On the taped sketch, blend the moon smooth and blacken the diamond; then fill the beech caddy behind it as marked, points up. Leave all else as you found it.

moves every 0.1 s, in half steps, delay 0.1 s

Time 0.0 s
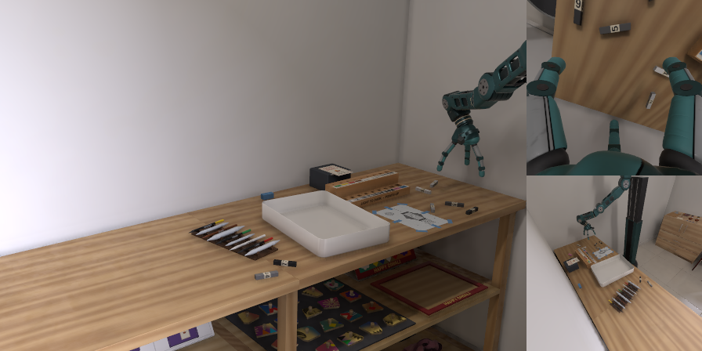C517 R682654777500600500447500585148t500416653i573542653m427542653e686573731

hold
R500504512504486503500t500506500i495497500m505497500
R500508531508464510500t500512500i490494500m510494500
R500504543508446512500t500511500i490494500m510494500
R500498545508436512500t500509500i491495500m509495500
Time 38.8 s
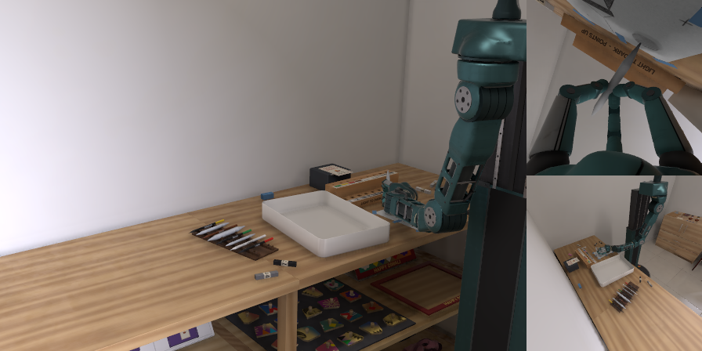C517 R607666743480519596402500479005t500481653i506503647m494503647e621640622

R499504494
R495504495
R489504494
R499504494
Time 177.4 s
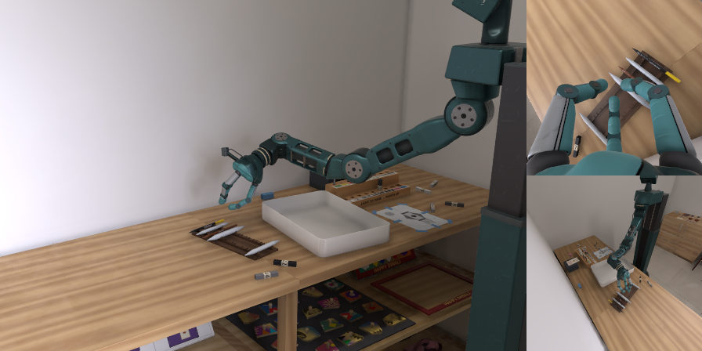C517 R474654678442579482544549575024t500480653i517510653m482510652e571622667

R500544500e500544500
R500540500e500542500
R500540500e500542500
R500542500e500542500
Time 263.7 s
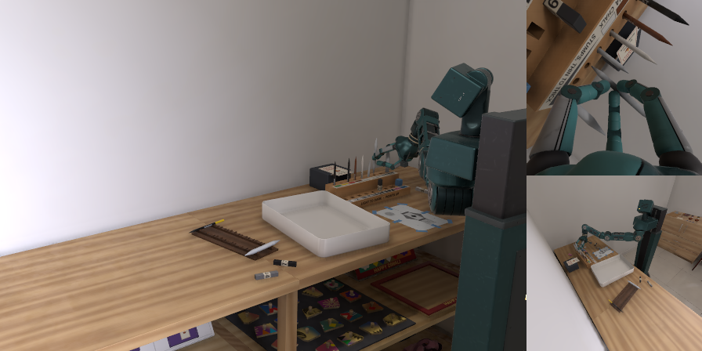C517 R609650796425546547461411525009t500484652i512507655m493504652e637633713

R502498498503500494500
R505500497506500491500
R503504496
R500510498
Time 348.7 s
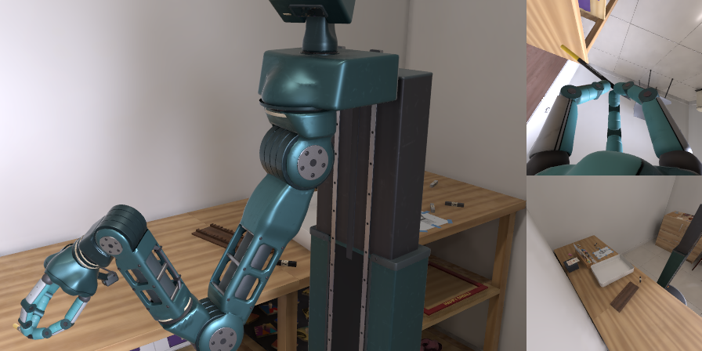C517 R407633474442578477537500407005t500484652i507504652m493504652e483643489

B466500501
B461500501
B456500501
B450500501
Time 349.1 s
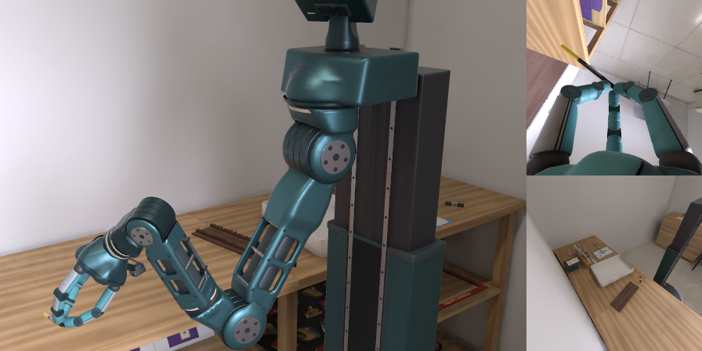C517 R420633484442578477537500407005t500484652i507504652m493504652e495643500

B445500500
B441500500
B438500500
B435500501
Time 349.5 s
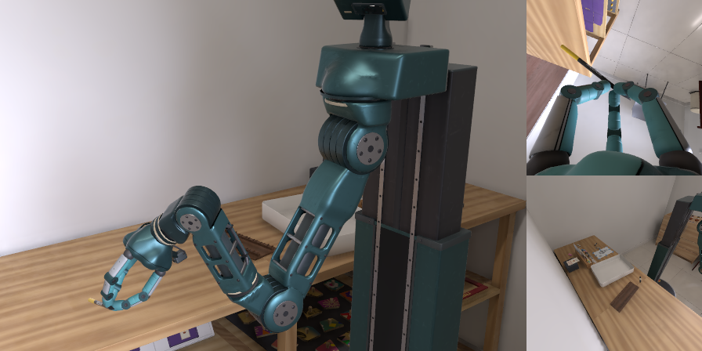C517 R439633499441578477537500407005t500484652i507504652m493504652e515643516

B433500501
B431500500
B428500500
B427500500
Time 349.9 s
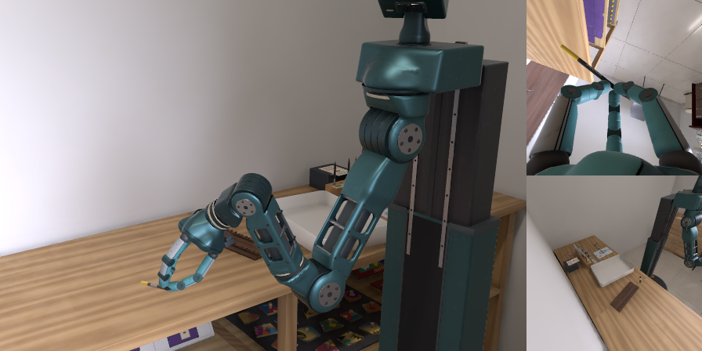C517 R462633518442578477537500407005t500484652i507504652m493504652e539643535

B428500500
B428500500
B429500501
B430500501
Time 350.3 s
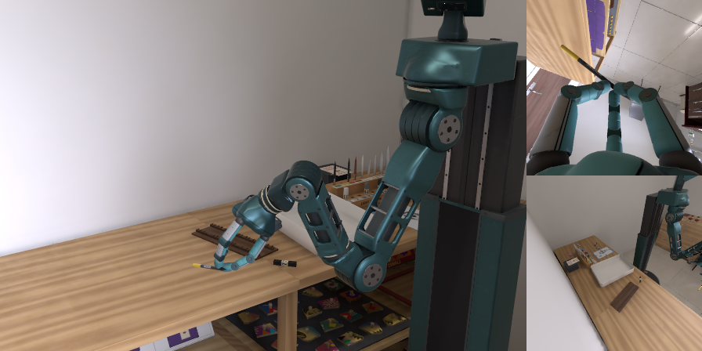C517 R487633539441578477537500407005t500484652i507504652m493504652e563643556

B432500500
B434500500
B437500500
B441500500
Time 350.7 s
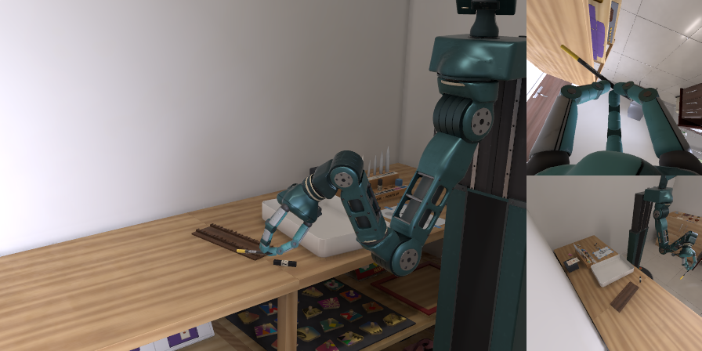C517 R510633558441578477537500407005t500484652i507504652m493504652e585643574

B446500500
B450500501
B455500501
B460500500
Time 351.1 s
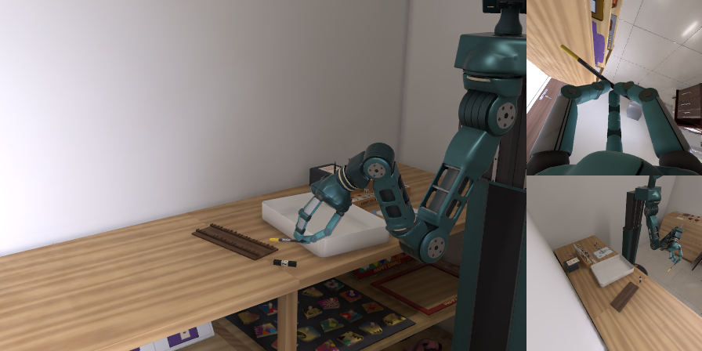C517 R528633572441578477537500407005t500484652i507504652m493504652e603643588

B466500500
B472500500
B478500500
B484500500
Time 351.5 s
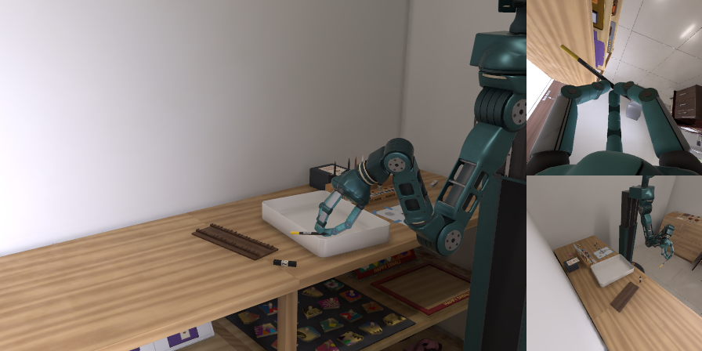C517 R539633581441578476537500407005t500484652i507504652m493504652e613643597

B491500500
hold
hold
B499500499
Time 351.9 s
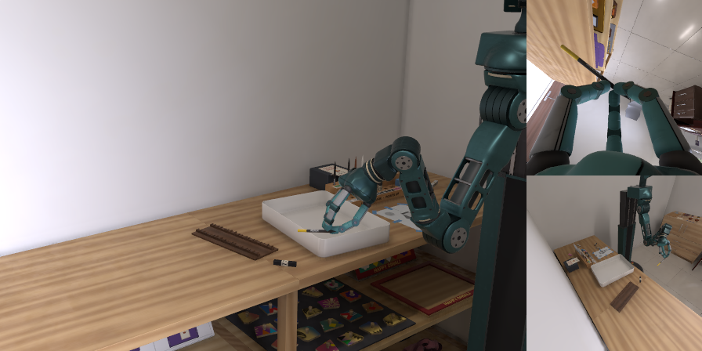C517 R541633583441578476537500407005t500484652i507504652m493504652e614643598

B498500499
B496500500
B495500500
B495500500
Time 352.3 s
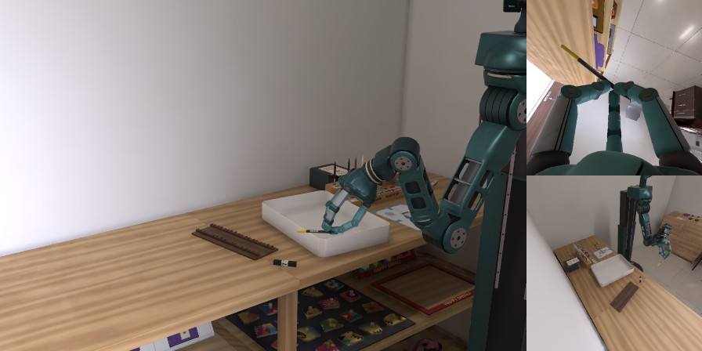C517 R542633584442578477537500407005t500484652i507504652m493504652e615643599

B494500500
B493500500
B493500500
B492500500
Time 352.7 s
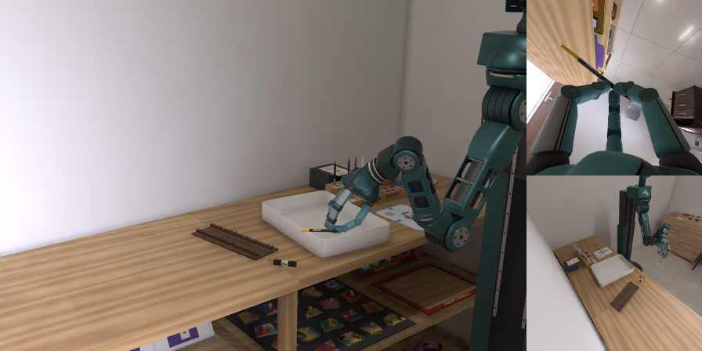C517 R544633586442578477537500407005t500484652i507504652m493504652e618643601

B491500500
B491500500
B491500500
B490500500
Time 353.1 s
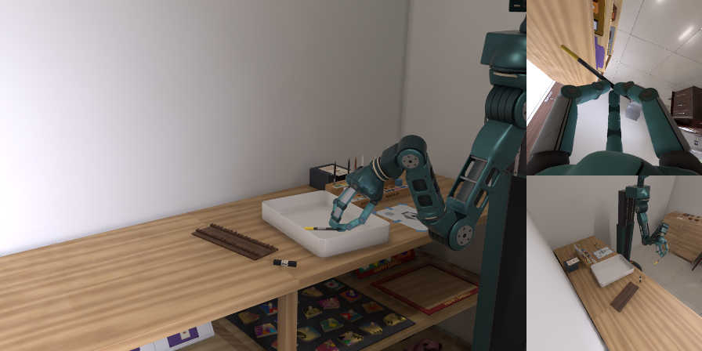C517 R547633588442578477537500407005t500484652i507504652m493504652e621643603

B489500500
B489500500
B490500500
B490500500
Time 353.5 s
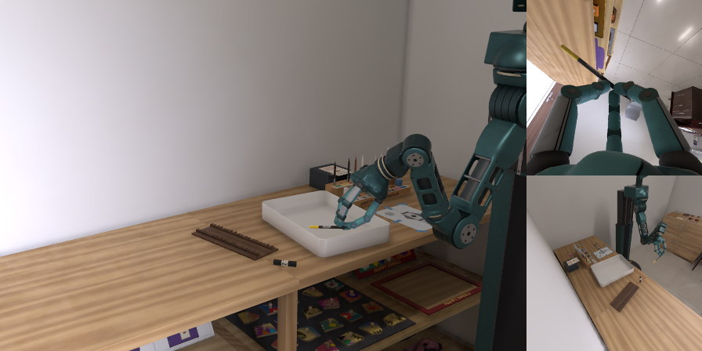C517 R550633591442578477537500407005t500484652i507504652m493504652e624643606

B489500500
B489500500
B490500500
B490500500
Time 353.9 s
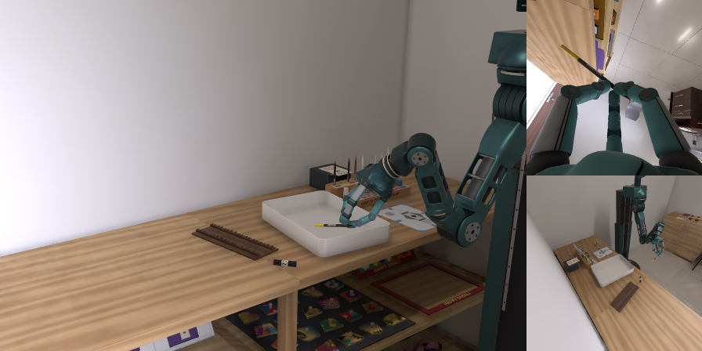C517 R554633594442578477537500407005t500484652i507504652m493504652e628643609

B490500501
B491500501
B491500500
B492500500
